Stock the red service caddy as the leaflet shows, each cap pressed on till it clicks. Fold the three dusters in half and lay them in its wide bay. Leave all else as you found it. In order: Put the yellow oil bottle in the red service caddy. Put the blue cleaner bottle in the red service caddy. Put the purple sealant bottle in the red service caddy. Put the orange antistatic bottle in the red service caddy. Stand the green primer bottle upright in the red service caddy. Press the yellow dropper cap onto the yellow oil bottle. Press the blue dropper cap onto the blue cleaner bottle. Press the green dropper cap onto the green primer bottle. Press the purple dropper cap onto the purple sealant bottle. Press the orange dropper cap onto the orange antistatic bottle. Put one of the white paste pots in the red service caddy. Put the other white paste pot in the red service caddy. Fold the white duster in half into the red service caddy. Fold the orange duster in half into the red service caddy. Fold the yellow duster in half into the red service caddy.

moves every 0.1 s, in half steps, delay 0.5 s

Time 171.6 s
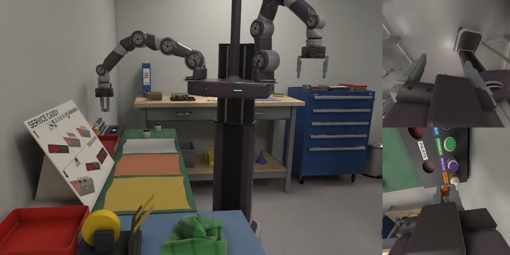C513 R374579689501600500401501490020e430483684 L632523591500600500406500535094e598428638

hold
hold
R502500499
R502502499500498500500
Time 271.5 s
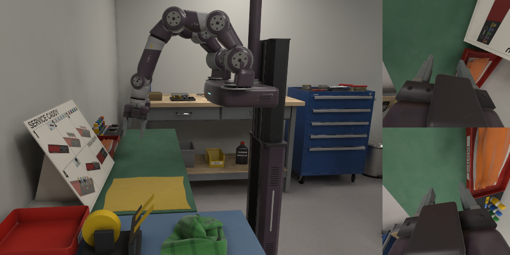C513 R439584604485599498402485490060e479467620 L444583557486599498402486490059e486465558

R530520435501500492500 L532518436501500492500
R530520435501500492500 L530518435501500492500
R528520435499500492500 L528518435499500494500
R528518439499500494500 L530518439499500494500
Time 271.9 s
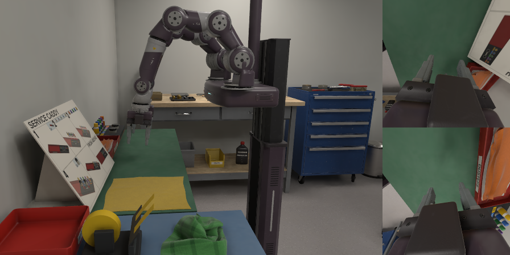C513 R445588590491600500401491490060e481472611 L450588544491600499401491489059e485468548

R522514454501500496500 L524512453499500494500
R516508472501500496500 L516506470
R507502489498500498500
hold
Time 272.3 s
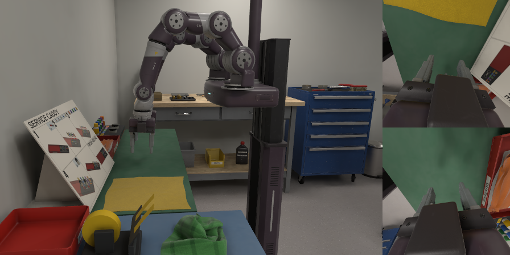C513 R451593576496600501401497490060e483479602 L456592530497600500401497489059e486471538

L502498502
hold
hold
hold
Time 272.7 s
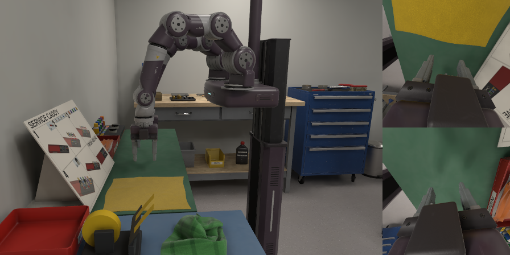C513 R455595567500600501400500490060e485483598 L460595521500600500401500489059e487473533

L500498502
hold
R501498504 L499498504
hold
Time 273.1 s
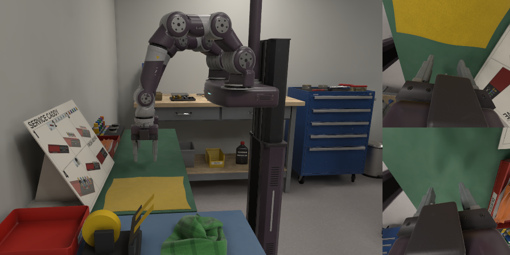C513 R455595567500600500401500490060e485483598 L460595521500600499401500489059e487473533

hold
hold
B500503500
B500511500
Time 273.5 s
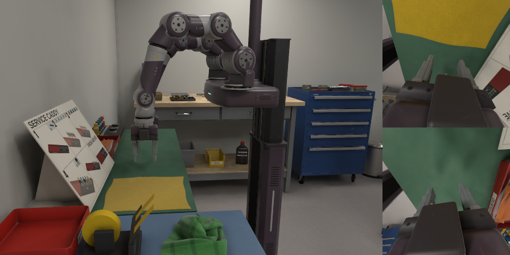C513 R455595567500600500401500490060e485483598 L460595521500600499401500489059e486474533

B499523500
B499535500
R503500492 L503500492 B499546500
B499554500
B498559500
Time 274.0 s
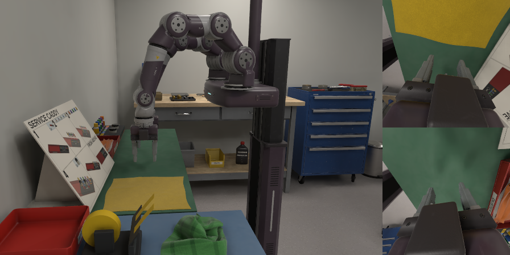C513 R455595567500600500401500490060e485483597 L460595521500600499401500489059e487474531

B498562500
B498563500
B499561500
B499556500
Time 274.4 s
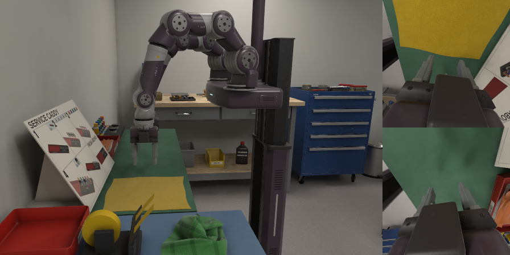C513 R457595551500600500401500490060e488483579 L462595505500600499401500489059e489474514

B499548500
L501496506500500500500 B499539499
B499529499
B499517500
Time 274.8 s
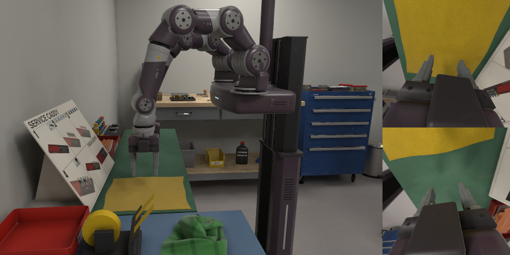C513 R461595525500600500401500490060e491483553 L466595479500600499401500489059e493473488

hold
hold
hold
hold
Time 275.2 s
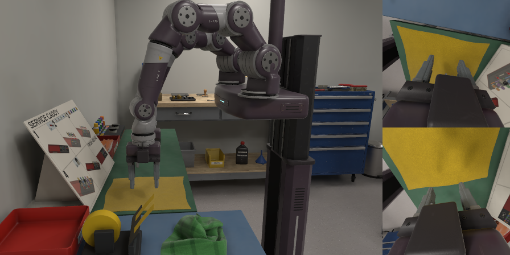C513 R463596506500600501400500490060e494483537 L468595460500600500401500489059e495473472

hold
R502506498 L504508499
R504516502 L504518502
R503526506 L505528507
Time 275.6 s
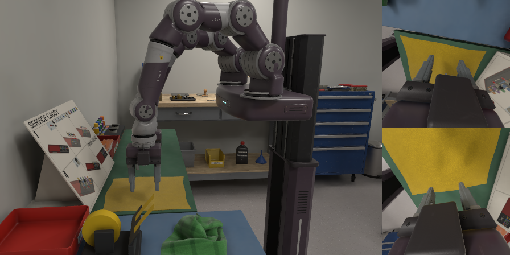C513 R464595504500600500400500490060e494483535 L469595458500600500401500489059e496473470

R503532506498498500500 L505534507
R503536504 L505538505
R502534502 L504536502
R502526500 L504526502
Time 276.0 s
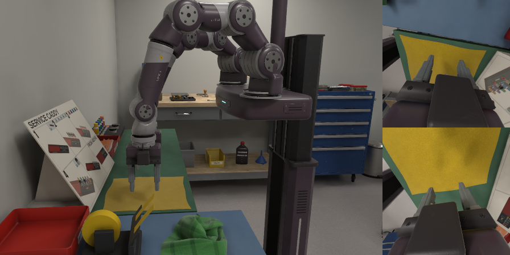C513 R464597504500600501401500490060e494484535 L469596458500600500401500489059e495475469

R502516502 L502516502
L502506502
hold
hold
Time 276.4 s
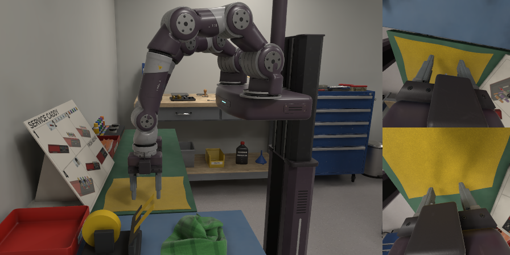C513 R464604504500600500401500489060e493490534 L470604459501600500401501489059e493482469

hold
R502500502
R502502502 L502500502
R502504502 L502502502
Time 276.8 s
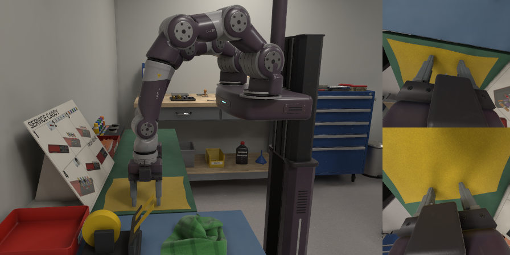C513 R464607504500600500401500489060e493492534 L470607459500600500401500489059e492484468

R502504502 L502504502
R502506502 L500504502
L500504502
L500506502502500500500
hold
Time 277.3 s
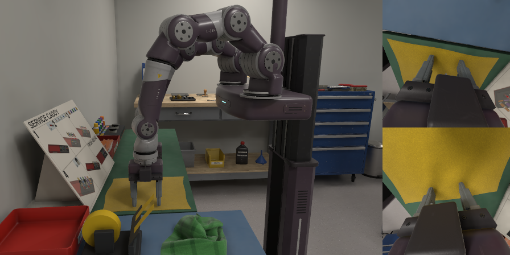C513 R464607504500600500401500489060e492493534 L470607459500600500401500489059e492484468

L500504502
hold
hold
hold
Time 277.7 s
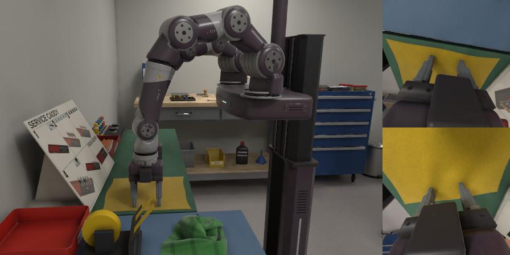C513 R464608504500600500401500489060e492493534 L470608459500600500401500490060e492485468

hold
R502504502
hold
R502504502500500500490 L500504502500500500490
L500504502500500500490
hold
R502506502
R502506502500500500490 L502502502500500500490
R502504502500500500490 L502504502500500500490
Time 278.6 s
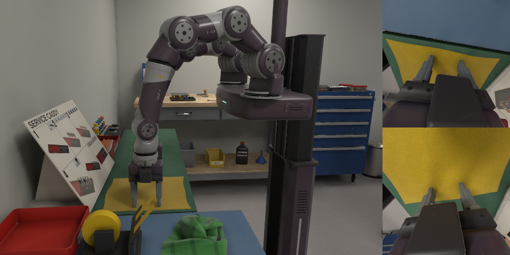C513 R464608504500600500401500489060e492493534 L470608459500600500401500489059e492485468

hold
hold
R502506502500500500490 L502504502500500500491
R502504502500500500490
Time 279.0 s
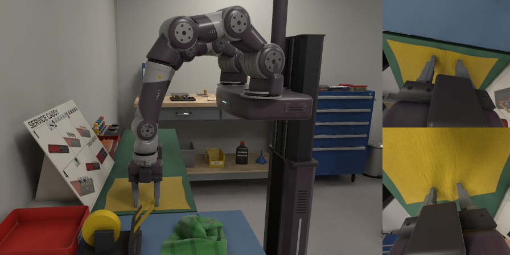C513 R464608504500600500401500489043e492493534 L470608459500600500401500489041e492485468

hold
R502506502
R502506502500500500490 L502504502500500500490
R502504502500500500490 L502504502500500500490
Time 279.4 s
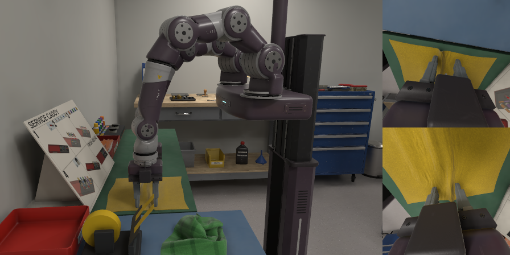C513 R464608504500600500401500489033e492493534 L470608459500600500401500489037e492485468

hold
hold
R502506502500500500491 L502504502500500500490
L502504502500500500490
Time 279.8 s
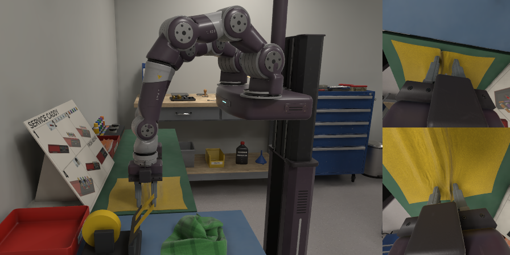C513 R464608504500600500401500489024e492493534 L470608459500600500401500489024e492485468

hold
R502504502
R502504502500500500492 L502506502502500500493
hold
R502506502 L502504502
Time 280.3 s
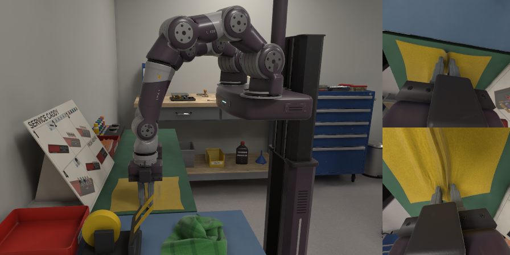C513 R464608504500600500401500489017e492493534 L470608459500600500401500489015e492485468

hold
L502504502500500500495
hold
R502504502
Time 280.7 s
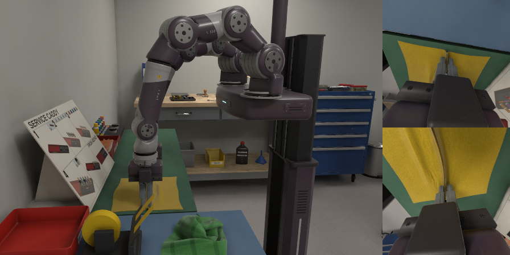C513 R464608504500600500401500489008e492493534 L470608459500600500401500489008e492485468

hold
R502504502500500500495
hold
R502506502
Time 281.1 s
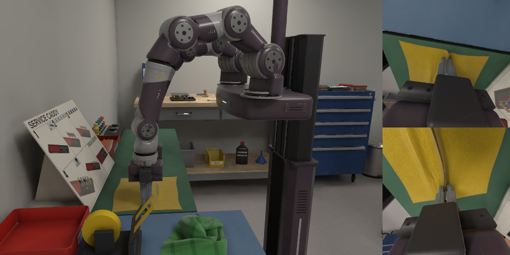C513 R464608504500600500401500489008e492493534 L470608459500600500401500489003e492485468

hold
L502506502
R502504502
L502504502
hold
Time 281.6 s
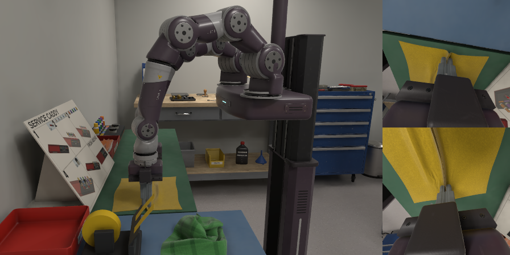C513 R464608504500600500401500490003e493493534 L470608459500600500401500489003e492485468

hold
R502492502 L502492502
R502478502 L502478502
R502460502 L502460502
R503448504 L506448503
R503442504 L504442502
R504442502 L502442502
R502442502 L500442502
R502444502 L502444500
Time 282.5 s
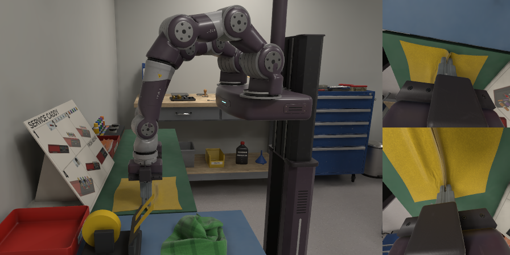C513 R464605504500600500401500489003e493489534 L470605459500600500401500489003e493481469

R500444502 L502444500
R502444502 L502444502
R502444502 L502442502
R501446504 L502444502
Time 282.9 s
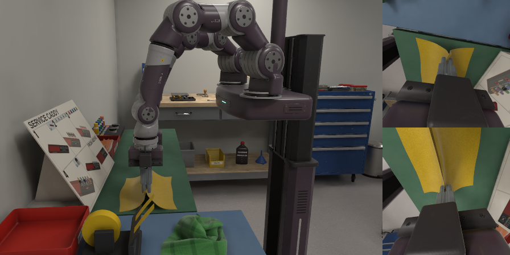C513 R465593505500600500401500489003e495479536 L470594459500600500401500489003e497471470

R501448508 L499448506
R499454512 L499454512
R494464519 L496462520
R491470527500500502500 L491468527
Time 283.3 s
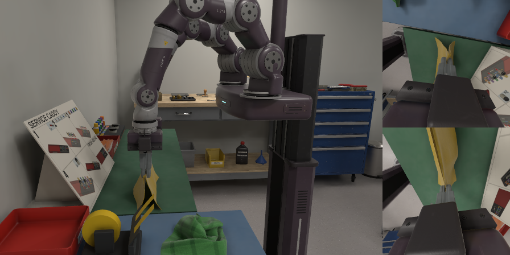C513 R464582504500600500401500489003e497471538 L470582459500600500401500489003e501462472

R485480536 L486478534500500502500
R484488544500500502500 L485488542500500504500
R482496550500500502500 L482494548
R481498552501500504500 L481496552500500504500
